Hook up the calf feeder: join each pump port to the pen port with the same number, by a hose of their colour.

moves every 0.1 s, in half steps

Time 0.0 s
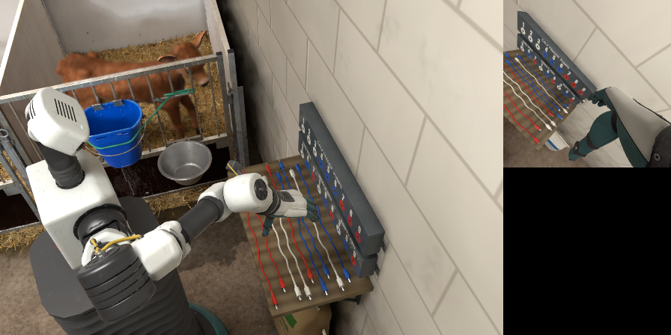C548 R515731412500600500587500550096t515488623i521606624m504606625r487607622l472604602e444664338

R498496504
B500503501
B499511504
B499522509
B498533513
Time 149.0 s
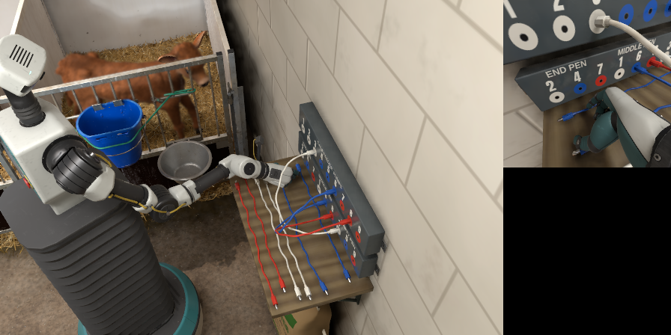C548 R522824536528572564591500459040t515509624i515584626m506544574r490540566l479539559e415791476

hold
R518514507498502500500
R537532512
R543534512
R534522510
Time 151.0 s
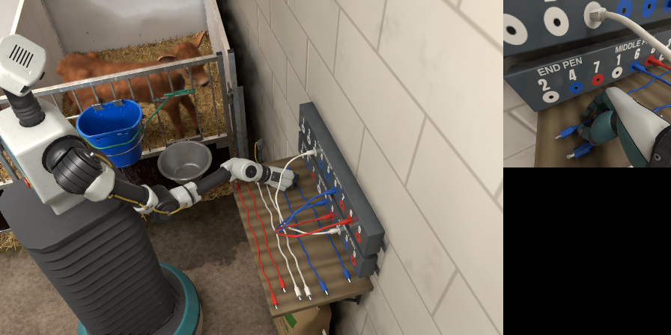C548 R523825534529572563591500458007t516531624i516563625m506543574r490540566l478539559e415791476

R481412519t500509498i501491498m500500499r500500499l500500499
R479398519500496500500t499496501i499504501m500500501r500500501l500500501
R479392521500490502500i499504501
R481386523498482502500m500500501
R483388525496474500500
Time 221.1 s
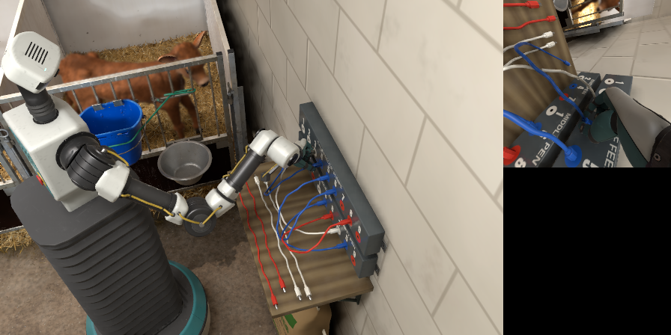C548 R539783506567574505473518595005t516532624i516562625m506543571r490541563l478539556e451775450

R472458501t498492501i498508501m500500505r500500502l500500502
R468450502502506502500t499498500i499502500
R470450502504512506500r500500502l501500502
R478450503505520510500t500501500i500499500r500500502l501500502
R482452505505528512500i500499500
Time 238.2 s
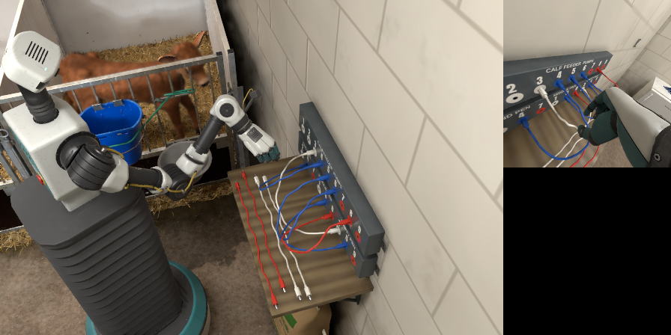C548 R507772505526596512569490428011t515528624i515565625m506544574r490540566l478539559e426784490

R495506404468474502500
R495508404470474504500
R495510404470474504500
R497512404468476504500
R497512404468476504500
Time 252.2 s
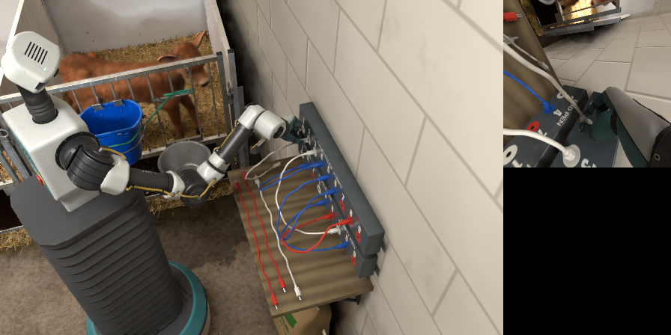C548 R532784535570571504477517596002t515535624i516558626m506546562r490543556l478542551e443777479

hold
hold
R502496500t502531486i506468484
R500496500t500514495i502485494
Rt500499500i500501500
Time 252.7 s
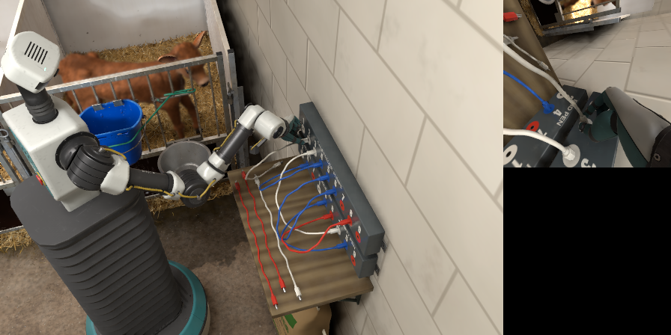C548 R532783535570571504477517596002t515535624i516558626m506546562r490543556l478542551e443777479

R498496500t500498500i500503500
R490496497500498502500t500496500i500504500
R480498495t500495500i499505499m500500502r500499502l500499501
R474500493498496504500m500497505r500498506l501498505
R472500493498496504500t500499500i499501499m500498508r500499504l501499504
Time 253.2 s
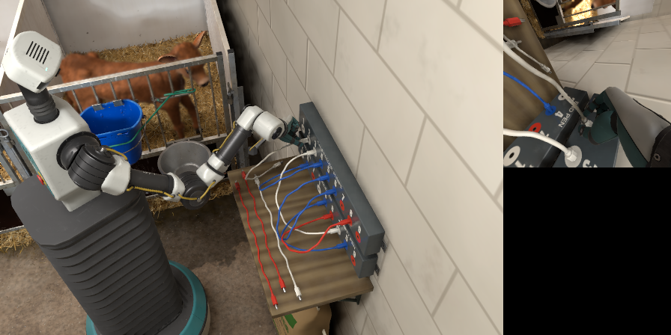C548 R529784534569572505475517595010t515529624i515564626m506545565r490542558l478541552e442778478

R480496495t500501500i500499500m500499504r500497504l501498504
Rm500500502r500498504l500499504
Rt500501500m500500502l500499504
Rt500505500i500494500m500500505r500501504
Rl501500502
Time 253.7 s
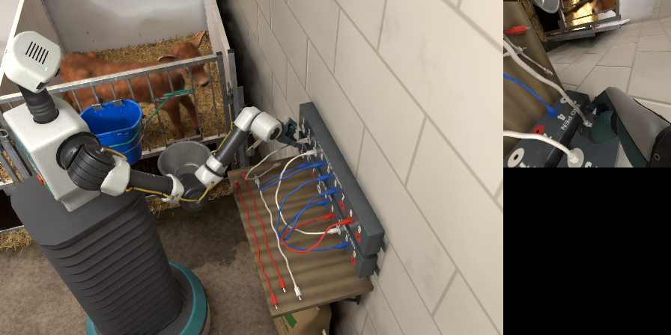C548 R527784534568573505474517595007t515531624i515563626m507543571r490540565l478539559e441779477

Rt500505500
Rt501506499i501493498r500500499l501500500
Rt500500499i500499500r500499500
R500496502t499500500r500500501
R504496502t500498500i501496500
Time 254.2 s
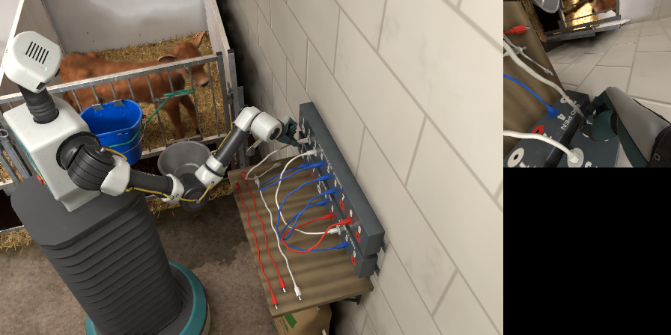C548 R527784534568573505474517595000t515535624i516557626m507543574r490540566l479539559e441779477

R506496502i501495500r500501500
R506496500
R508496500t501508498i501493497m500500499r500500498
R512494501t501515496i502487494m500500497r500500497l500500497
R516494503t501521493i503481491r500500497
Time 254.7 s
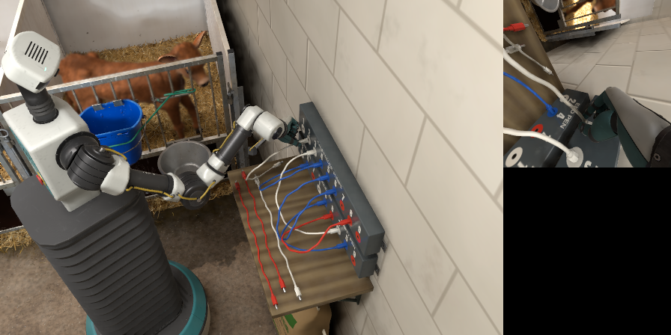C548 R529784534568573505474517595000t516535624i517554625m507543572r490540565l479539558e443778478

R520494503t501522492i503479491m500500497r500500497
R522494503t501524490i503477489m500500497r500500497l501501497
R526496505m500500497r500500497
R528496505m500500497r500500497l501501498
R528496507t501523491m500500497r500500497l500500498
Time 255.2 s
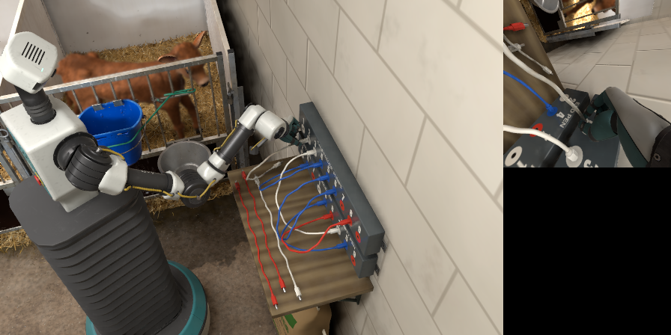C548 R530784534567574505473517595000t517537624i519552625m507543568r490540560l479540554e444776479

hold
R528494505m500500497r500501498l500501498
hold
hold
Rm500501499r499501499l500501499
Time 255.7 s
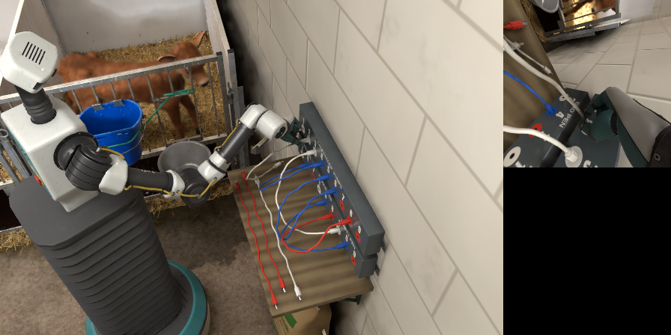C548 R531784535567574505473517595000t518537624i519553625m507543564r491541557l479541552e444775479

R518494501t500520492i502480490m500501500l500501500
R512494501t499509497i500491496m500500504r500500503l500499502
R506494500t498496500i499506500m500501507r500499504l500498506
R498494502t498491501i498511500m500501508r500499508l501498507
R488484501t498490501i497511500m500500506l500499505
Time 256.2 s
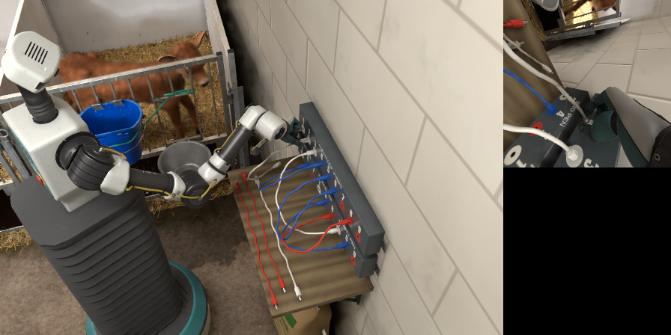C548 R531784534568573505474517595005t516532624i517560625m507545571r490540563l479539558e444776478

R476464505i497511501m500499504r500500504
R472458503t499498500i498504500l500500501
Ri499500500
R490488499t500501500i500498500
hold
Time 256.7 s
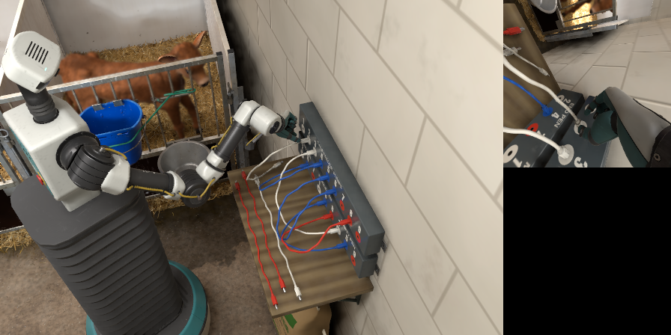C548 R527779534568573505474517595011t515529624i515566625m507544574r490540566l479539559e443777479

hold
Ri500499500
hold
R498496498 B500500501
R500496494 B499499503
R505496488500502500500 B497499507
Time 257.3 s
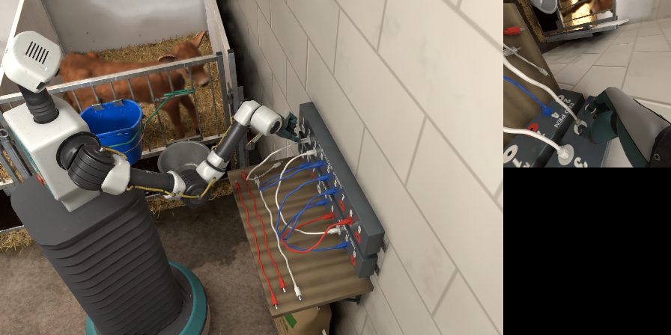C548 R527779535568573506473517595010t515529624i515565626m507544574r490540566l479539559e443777479

R509496482500504500500 B496498511
R511496477500506500500 B495498514
R514496473500508500500 B493497516
R517498469500508500500 B492497518
R517496465500508500500 B491496520
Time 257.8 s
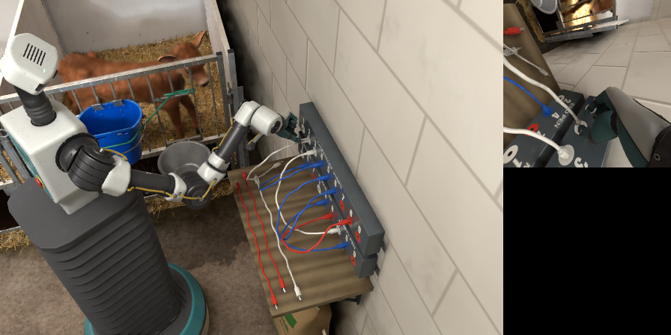C548 R527779535568573506473517595010t515529624i515565626m507544574r490540566l479539559e444776476

R520496464500510500500 B491496522
R523496463500510500500 B491495523
R521496463500510498500 B491495523
R522496465500510498500 B491496522
R520496465500510500500 B491496521
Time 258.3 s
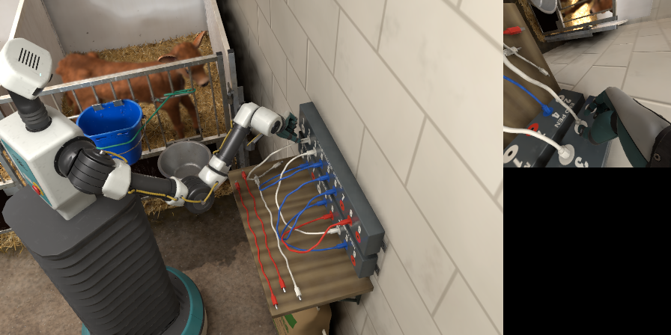C548 R527779534568573506474517595010t515529624i515565626m507544574r490540566l479539559e446776472

R516496468500508500500 B492497520
R514496472500506500500 B493497518
R512496476500506500500 B494497515
R510496482 B495497512
R508496485500504500500 B497498509
